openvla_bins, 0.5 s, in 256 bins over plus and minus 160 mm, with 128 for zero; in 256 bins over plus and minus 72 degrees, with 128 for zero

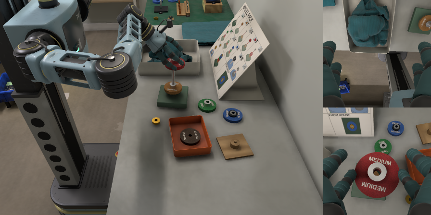R 56 -184 952, 73 53 44, -2 66 -75, 83, tips 19 -50 131, 19 49 131, -19 41 133, -19 -41 133. L 47 -499 1040, 3 75 66, -1 66 -75, 112, tips 19 66 131, 19 -66 131, -19 -66 131, -19 66 131. Base. Camera 716, -3 -75 -66

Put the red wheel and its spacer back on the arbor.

126 128 144 128 128 128 190 128 128 128 128 128 128 128 128 128 128 128 128 128 128 128 128 128 128 255 128 128 128 128 128 128 128 128 128 128 128 128 128 128 128
